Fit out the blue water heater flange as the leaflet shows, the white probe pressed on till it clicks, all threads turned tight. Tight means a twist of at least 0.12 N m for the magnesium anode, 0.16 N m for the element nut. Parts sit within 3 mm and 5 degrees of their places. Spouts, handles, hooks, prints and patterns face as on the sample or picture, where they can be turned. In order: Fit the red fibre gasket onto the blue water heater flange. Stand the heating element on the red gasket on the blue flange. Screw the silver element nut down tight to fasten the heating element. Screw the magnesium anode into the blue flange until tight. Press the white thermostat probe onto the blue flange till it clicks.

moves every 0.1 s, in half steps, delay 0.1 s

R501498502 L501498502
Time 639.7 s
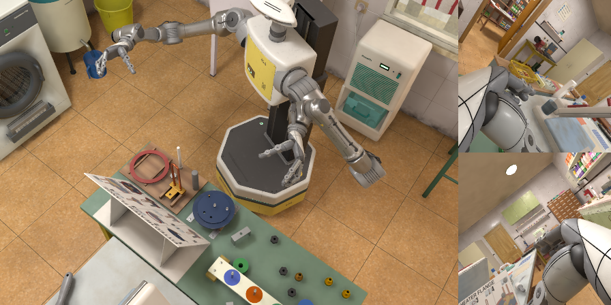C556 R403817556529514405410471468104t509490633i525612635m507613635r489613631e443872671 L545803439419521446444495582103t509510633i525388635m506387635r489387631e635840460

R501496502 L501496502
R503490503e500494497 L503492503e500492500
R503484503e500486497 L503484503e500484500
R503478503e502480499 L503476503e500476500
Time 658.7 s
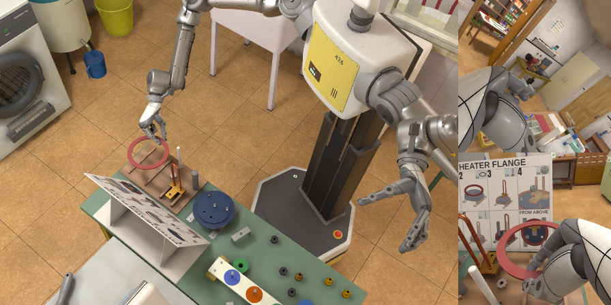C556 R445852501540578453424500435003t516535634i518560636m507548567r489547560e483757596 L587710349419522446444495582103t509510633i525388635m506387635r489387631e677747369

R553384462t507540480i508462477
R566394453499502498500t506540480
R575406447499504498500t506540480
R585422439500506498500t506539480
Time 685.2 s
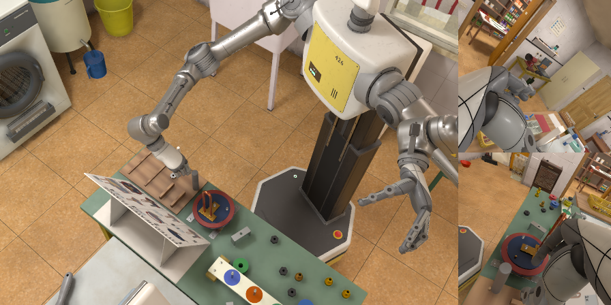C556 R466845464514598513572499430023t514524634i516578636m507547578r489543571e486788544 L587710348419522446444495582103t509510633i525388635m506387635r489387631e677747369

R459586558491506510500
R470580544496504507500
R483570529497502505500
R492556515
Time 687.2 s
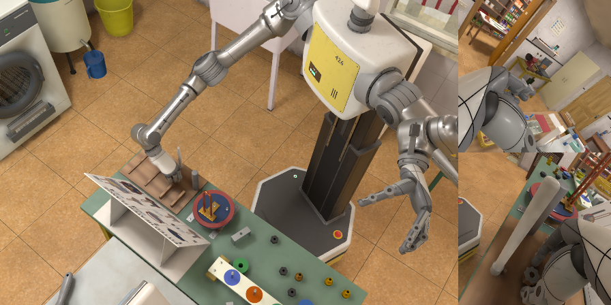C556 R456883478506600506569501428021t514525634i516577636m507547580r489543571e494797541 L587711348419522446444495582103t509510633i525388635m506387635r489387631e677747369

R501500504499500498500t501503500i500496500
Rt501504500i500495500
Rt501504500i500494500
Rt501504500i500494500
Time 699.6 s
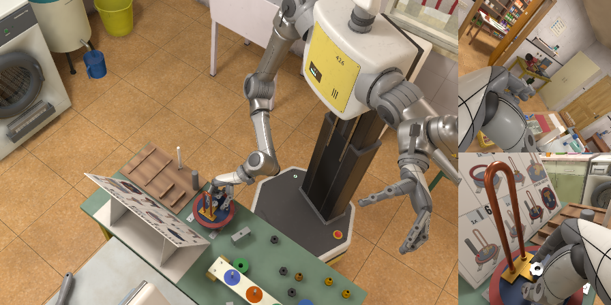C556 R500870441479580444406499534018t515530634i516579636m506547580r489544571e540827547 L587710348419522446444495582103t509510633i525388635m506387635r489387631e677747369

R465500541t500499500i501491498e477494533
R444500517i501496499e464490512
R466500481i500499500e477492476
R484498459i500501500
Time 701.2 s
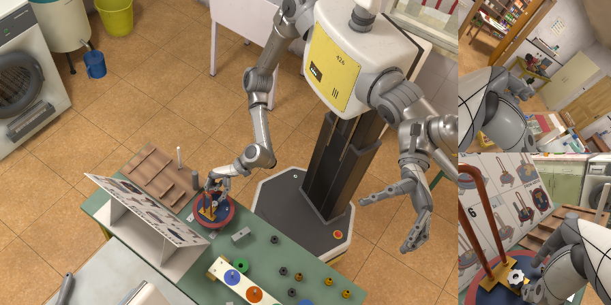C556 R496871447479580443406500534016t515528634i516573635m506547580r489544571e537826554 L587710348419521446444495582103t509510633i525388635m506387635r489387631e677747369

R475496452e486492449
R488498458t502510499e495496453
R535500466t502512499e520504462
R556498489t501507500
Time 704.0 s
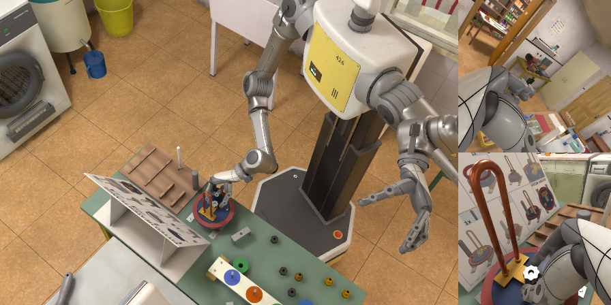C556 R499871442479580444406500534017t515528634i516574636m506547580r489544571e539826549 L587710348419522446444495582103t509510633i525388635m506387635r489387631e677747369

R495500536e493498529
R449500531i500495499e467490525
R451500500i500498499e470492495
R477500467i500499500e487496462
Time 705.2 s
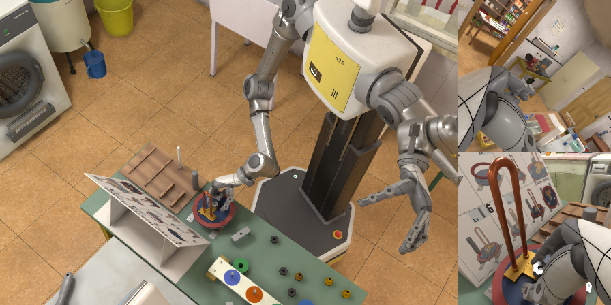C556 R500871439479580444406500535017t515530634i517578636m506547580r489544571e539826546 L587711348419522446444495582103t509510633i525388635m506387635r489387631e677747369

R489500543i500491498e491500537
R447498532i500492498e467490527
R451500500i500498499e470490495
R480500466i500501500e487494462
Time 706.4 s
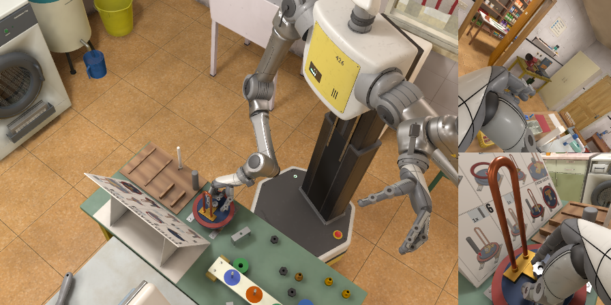C556 R500872439479580444406500535017t515530634i517578636m506547580r489544571e539826546 L587711348419522446444495582103t509510633i525388635m506387635r489387631e677747369

R489500543i500491499
R447498532i500493499
R451500500i500499500e470490495
R480500466e483494463
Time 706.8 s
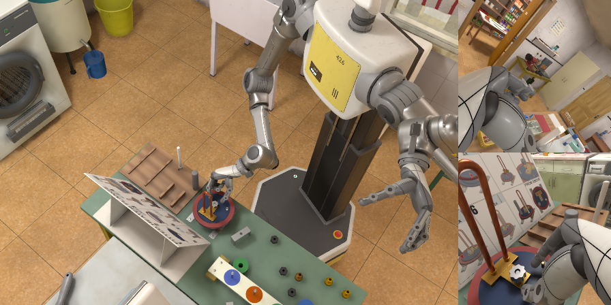C556 R497871448479580444406500534016t515528634i516573635m506547580r489544571e538826554 L587710348419521446444495582103t509510633i525388635m506387635r489387631e677747369

R483496454i500501500e487494451
R475496451e486492447
R508500459t502511499e507498454
R552500472t502511499e531508469
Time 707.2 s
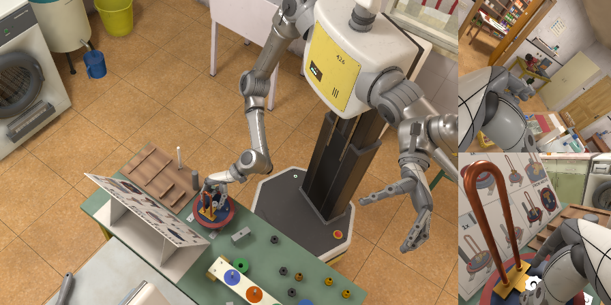C556 R493871440480580444406500534024t514520635i516573635m506547580r489544571e535825546 L587710348419522446443495582103t509510633i525388635m506387635r489387631e677747369

R550498506t501503500e526510502
R528498536t500499500i501494499e513506532
R520498550i500498500e510506544
R525500549e514506543
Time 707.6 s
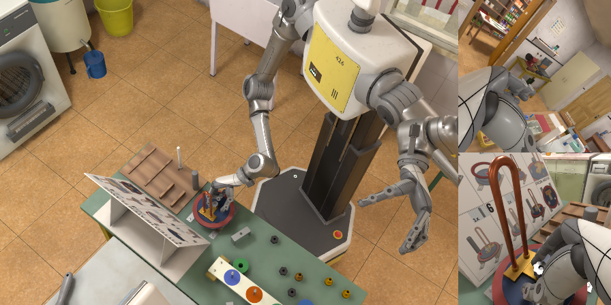C556 R500871439479580444406500534017t515529634i517578636m506547580r489544571e539826546 L587711348419522446444495582103t509510633i525388635m506387635r489387631e677747369

R491500543i500491499e495500536
R450498533i500492499e471492526
R458500502i500498499
R493500471500498500500i500501500
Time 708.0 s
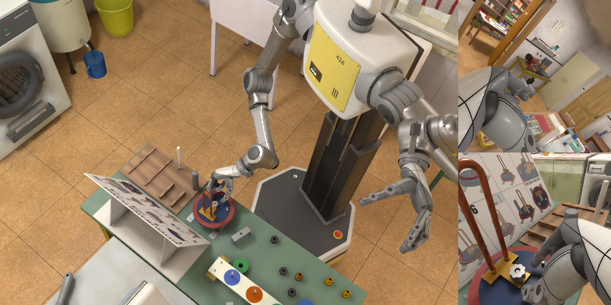C556 R498872448479580444406500535016t515528634i517573635m506547580r489544571e537826554 L587710349419521446444495582103t509510633i525388635m506387635r489387631e677747369

R512500470500482500500
R507498481500466500500
R500498494500456500500e443476539
R495496503498458500500
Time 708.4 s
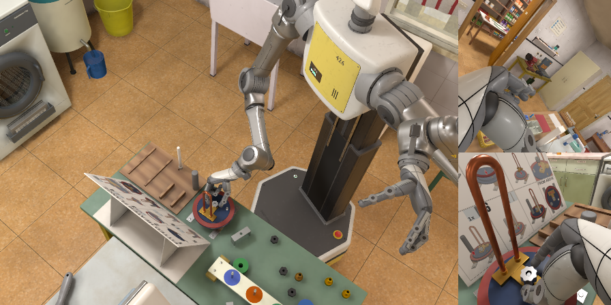C556 R498872442486580442403500523017t515527634i517573635m506547580r489544571e534825553 L587711348419522446444495582103t509510633i525388635m506387635r489387631e677747369

R497498505498472500500
hold
R504498501
hold
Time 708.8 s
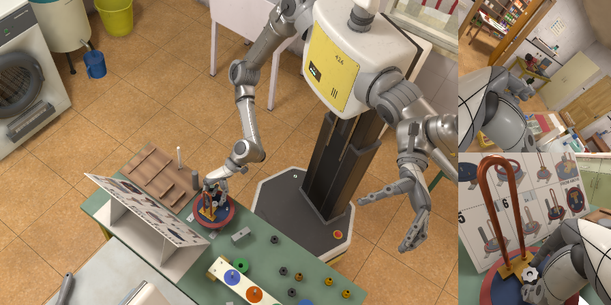C556 R497872442499580440400500502017t515527634i517574635m506547580r489544571e526821559 L586710349419522446444496582103t509510633i525388635m506387635r489387631e677747369

Rt500501500i499499500
Rt501504500i500495500
R500500502
Rt501504500i500495500
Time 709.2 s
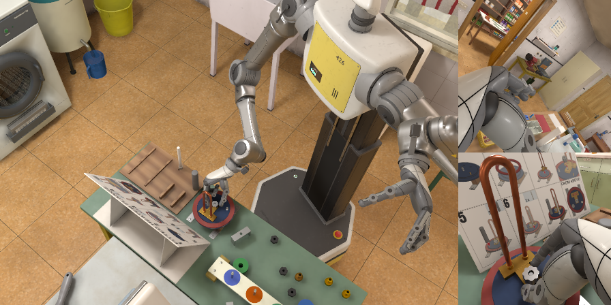C556 R497872442499580440400500502015t515529634i516573636m506547580r489544571e526821559 L587711348419522446444495582103t509510633i525388635m506387635r489387631e677747369

Rt500499500i500495500
Rt500503499i500495498
Rt501515496i502484495m500500498r500500498
Rt503527491i505474489m500500496r500500497
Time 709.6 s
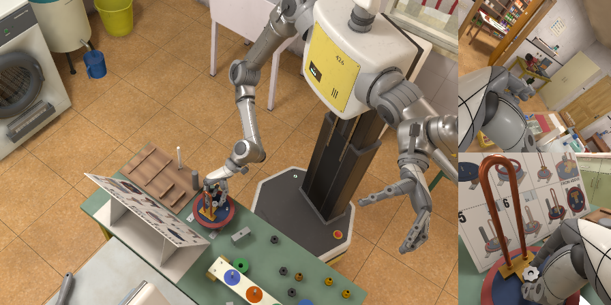C556 R497872442499580440400500502012t515530634i517569636m506547580r489544571e526821559 L587711348419522446444495582103t509510633i525388635m506387635r489387631e677747369

R501498502500502500500t503530489i505471488r500500497
R503496503500514500500t503530489m500500497r500500497
R504496501500530500500t503529489i501471487m501500497r500500497e535516468
R506496500500542502500t503529489m501500497r500500497
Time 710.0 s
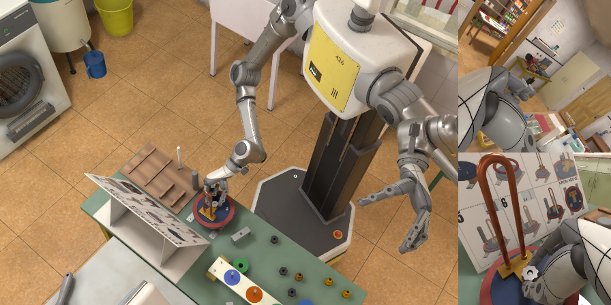C556 R497872442496580440400500506009t516533633i520567635m506547576r489544567e528822558 L587710348419522446444495582103t509510633i525388635m506387635r489387631e677747369

R506496500500548502500t503529489m500500497r500501497
R508498500500550500500t503529489i505472488m500500497r500501497e560518435
R508498500500550500500t503529489m500500497r500501497e553510429
R508498500500548502500t503529489m500500497r500501497e549504428
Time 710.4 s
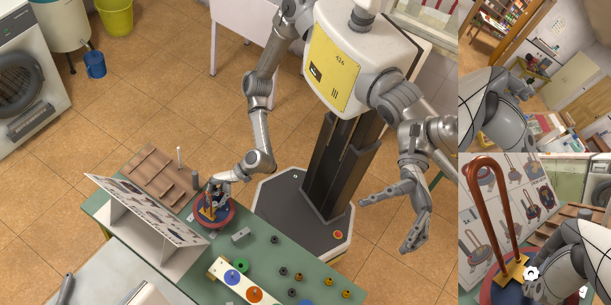C556 R498872442477580444408500538009t516532634i517567635m507547572r489544564e539827547 L587711348419522446443495582103t509510633i525388635m506387635r489387631e677747369

R506496500500546502500t503529489i503471487m500500497e545500429
R504496499500538500500t503529489m500501498r500501499
R504496499500530500500t504528489m500501498r500501499e515492448
R504496501500518500500t504529489
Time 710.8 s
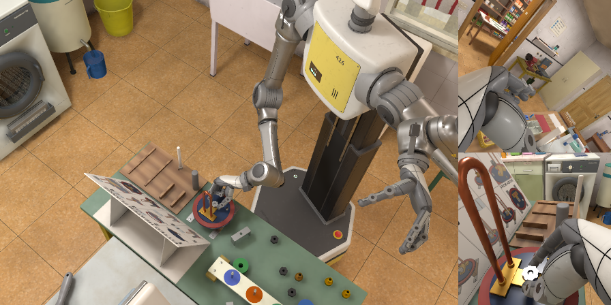C556 R498872442461580454424500565009t516533634i518567635m507548569r489546561e548827534 L587711348419522446443495582103t509510633i525388635m506387635r489387631e677747369

Rt504528489
Rt504528489
R501496502t504528489
Rt503522492i503478491
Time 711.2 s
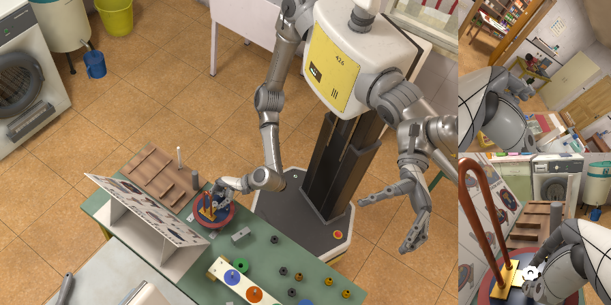C556 R498872442457580457430500571009t516533634i518567635m507548568r489546560e549826531 L587711348419522446444495582103t509510633i525388635m506387635r489387631e677747369

Rt501508498i501492498
Rt500499500i499500500
Ri499500500
Rt500499500i500500499
Rt500499500i500500499
Rt500497500i500502500
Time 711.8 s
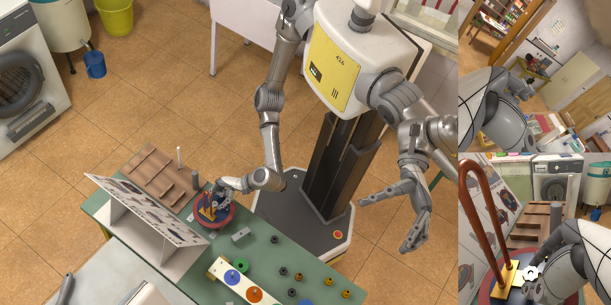C556 R498872442457580457430500571013t515531634i518570636m507548568r489546560e549826530 L587711348419522446444495582103t509510633i525388635m506387635r489387631e677747369

Rt499495500i499505500m500499504r500499503
Rt500497500i499505500m500499506r500499506
Ri499503500m500500507r500499506
Ri499501500m500500507r500499506
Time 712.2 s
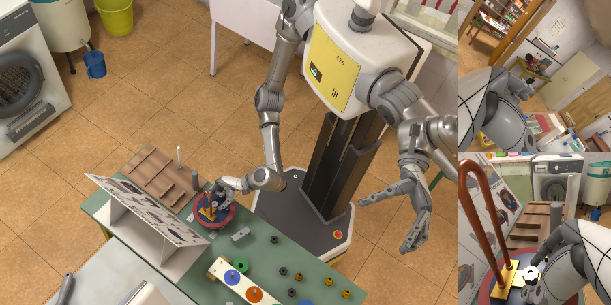C556 R498872442457580457430500571018t515527634i517575635m507547572r489545564e549826530 L587711348419522446444495582103t509510633i525388635m506387635r489387631e677747369

Rm500500506r500499505
R500500502500498500500m500499504r500499504
R497500503500480500500m500500502r500499503
R497498505500460500500m500500502
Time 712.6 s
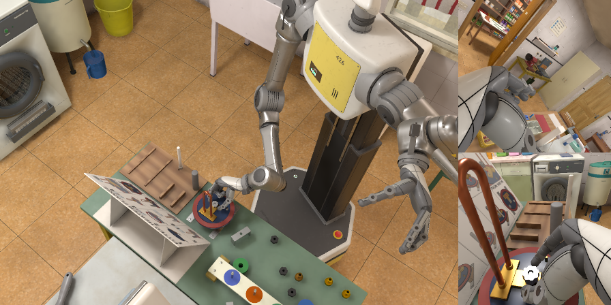C556 R498872442458580457428500569018t515527634i517575635m507547579r489544570e549826531 L587711348419522446444495582103t509510633i525388635m506387635r489387631e677747369

R494498509500446500500e443500580
R494498509500438500500e427492587
R492498506500436500500e424484582
R493498504498440500500e429476571
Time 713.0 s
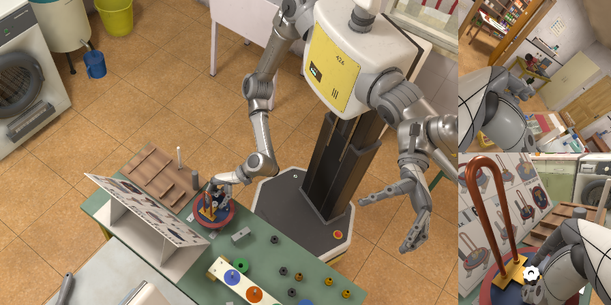C556 R498872442478580444407499536018t515527634i517575635m507547580r489543571e538826545 L587710349419522446444495582103t509510633i525388635m506387635r489387631e677747369

R495498503498450500500
R497498503498462500500
R499498504500478500500
hold
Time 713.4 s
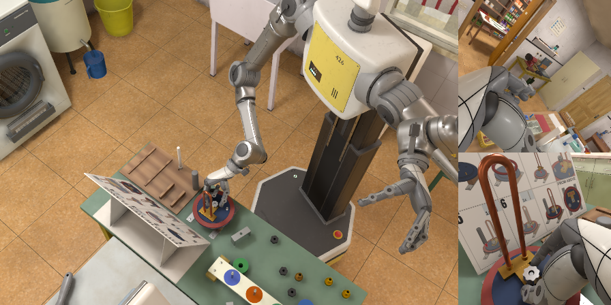C556 R497872442497580440400500504018t515527634i517575635m507547580r489543571e526822557 L587711348419522446444495582103t509510633i525388635m506387635r489387631e677747369

hold
hold
R501500504498498500500t500502501i499497500
Rt501503501i500495500
Rt501504500i500495500
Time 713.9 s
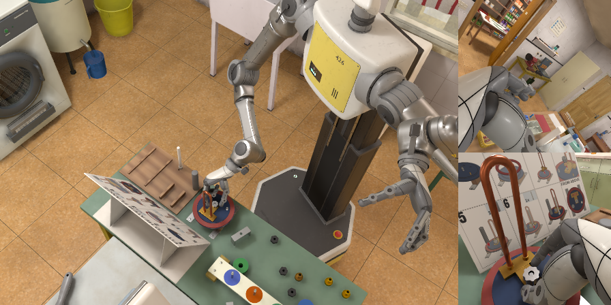C556 R497872442498580440400500502018t515527634i517575636m507547580r489543571e524821559 L587711348419522446444495582103t509510633i525388635m506387635r489387631e677747369

R499498504t501505500i500494500
Rt501505500i500495500
Rt500499500i500494500
Rt501507498i501493498m500500499
R501498502500502500500t502519494i503482494m500500497r500500497
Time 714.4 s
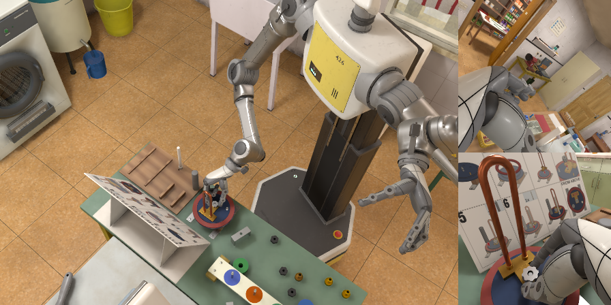C556 R497872442499580440400500502012t515530635i516569636m507547580r489543571e524821559 L587711348419522446444495582103t509510633i525388635m506387635r489387631e677747369

R503498503500516500500t503530489i505473488m500500496e515508483
R506498501500530500500t503532488i505471487r500500497
R506498501500540500500t503532488i505470487m500500497r500500497
R508498502500546500500t503532488i505471487m500500497r500500497
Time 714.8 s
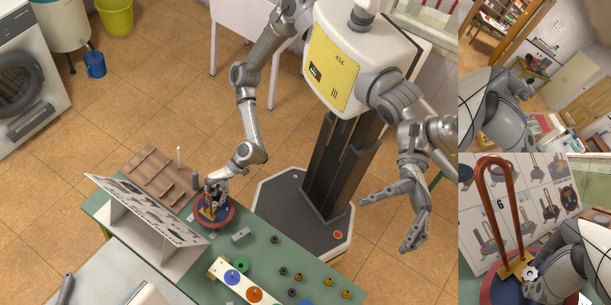C556 R497872442492580440401500513009t515532634i517567635m507547577r489543568e528822556 L587710348419522446444495582103t509510633i525388635m506387635r489387631e677747369

R506496500500550500500t503531488m500500497r500500497e558518434
R507496498500552500500t504531488i503470486m500500497r500501497
R507498498500550500500t504531488m500500497r500501497
R506498500500546500500t504531488i506471487m500500497r500501497
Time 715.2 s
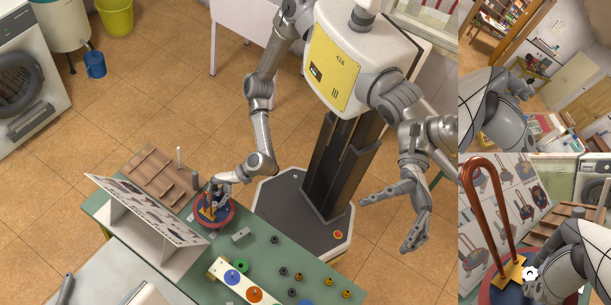C556 R498872442473580446411501546009t516532634i517567635m507547573r489544565e540827544 L587711348419522446443495582103t509510633i525388635m506387635r489387631e677747369

R506498500500540500500t504531488m500500497r500501497e530496437
R504498499500532500500t504531488m500500497e511492449
R500498498500518500500t504531488m500501497r500501499
Rt503530488r500502499
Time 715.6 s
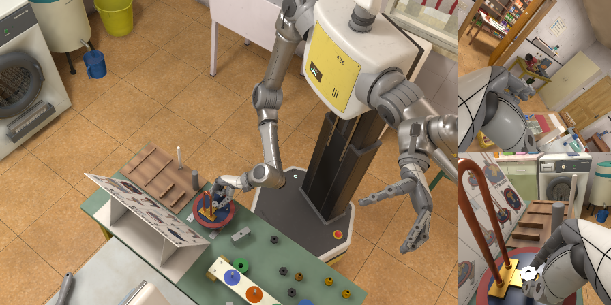C556 R499872443459580456427501569008t516533634i517567635m507547570r489545561e547826533 L587710348419522446444495582103t509510633i525388635m506387635r489387631e677747369

Rt503530488
Rt503530488
Rt502523492i504478491
Rt500508498i501492498
Rt500499500i500501500r500499500
hold
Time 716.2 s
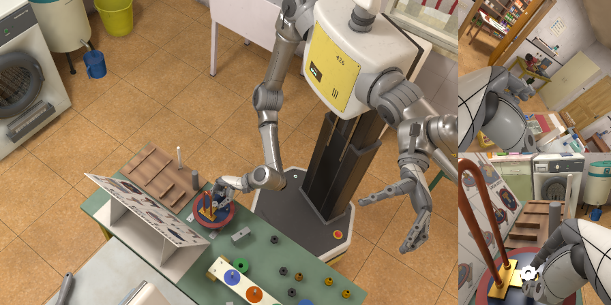C556 R499872443458580457429501570009t516533634i516567635m507548568r489547560e547826531 L587710348419522446444495582103t509510633i525388635m506387635r489387631e677747369

Rt500499500
Ri500500499
Rt500498500i500502500
R500498502t499495500i500505500m500499503r500499503
